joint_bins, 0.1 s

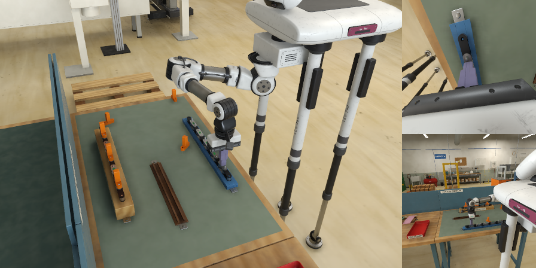R joints 20 100 -84 122 -78 89 13, 540 271 916, 0 0 -100, 100 0 0, 0. Torso joints 587. Base. Camera 997 1178 1738, -31 -76 -57, -93 37 1

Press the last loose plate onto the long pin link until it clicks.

128 127 127 128 127 127 128 0 128 128 128 128
